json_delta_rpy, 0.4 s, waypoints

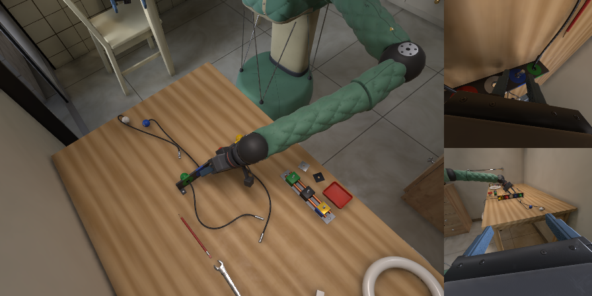R 680 -247 948, 35 92 -16, 93 -32 18, 110. L 906 503 795, 51 -48 -71, 79 -6 61, 36. Camera 1080 892 1642, -27 -43 -86, -74 66 -10

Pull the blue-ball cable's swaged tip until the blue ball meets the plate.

{"right": {"position": {"x": -0.2, "y": 0.0, "z": 0.1}}, "left": {"position": {"x": 0.7, "y": -1.8, "z": 0.0}}}
